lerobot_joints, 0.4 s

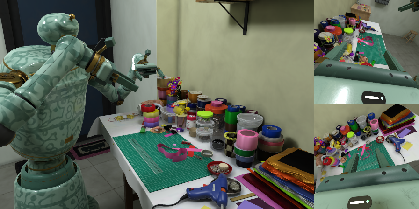R joints 93 47 -42 121 -134 92 6, 574 -136 1074, 64 53 -55, 59 -80 -8, 50. L joints 18 42 44 133 -109 98 -50, 450 324 1008, 66 -70 -29, -73 -68 -2, 110. Torso joints 169. Camera 942 -846 1252, -35 89 -29, 93 37 0
{"right_j1.pos": 92.8, "right_j2.pos": 47.0, "right_j3.pos": -41.7, "right_j4.pos": 121.2, "right_j5.pos": -134.4, "right_j6.pos": 92.4, "right_j7.pos": 5.6, "right_grip.pos": 45, "left_j1.pos": 18.4, "left_j2.pos": 42.1, "left_j3.pos": 44.0, "left_j4.pos": 132.6, "left_j5.pos": -108.5, "left_j6.pos": 98.5, "left_j7.pos": -50.3, "left_grip.pos": 100, "t1.pos": 169.1}

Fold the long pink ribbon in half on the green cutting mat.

{"right_j1.pos": 96.3, "right_j2.pos": 37.6, "right_j3.pos": -56.7, "right_j4.pos": 110.9, "right_j5.pos": -142.9, "right_j6.pos": 97.8, "right_j7.pos": 5.1, "right_grip.pos": 23, "left_j1.pos": 18.4, "left_j2.pos": 42.1, "left_j3.pos": 44.0, "left_j4.pos": 132.6, "left_j5.pos": -108.5, "left_j6.pos": 98.5, "left_j7.pos": -50.5, "left_grip.pos": 100, "t1.pos": 169.1}
